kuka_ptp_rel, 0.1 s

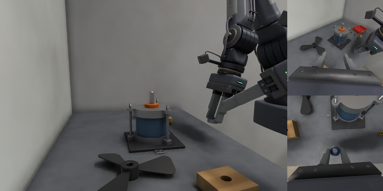R joints -14 24 -3 137 -81 25 96, 362 -177 82, 30 -6 -95, -20 -98 0, 32. L joints 21 43 41 123 -42 -7 -23, 444 -35 157, 35 -77 -53, -91 -41 0, 56. Torso joints 487. Base. Camera 790 266 235, -42 -90 -15, -91 42 -1

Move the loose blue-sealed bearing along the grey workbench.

R: PTP_REL {A1 1.67, A2 4.05, A3 0.72, A4 -0.33, A5 -8.56, A6 0.87, A7 9.36}
R: GRIP(0.4)
L: PTP_REL {A1 0.02, A2 -0.05, A3 0.06, A4 0.00, A5 0.01, A6 0.05, A7 0.03}
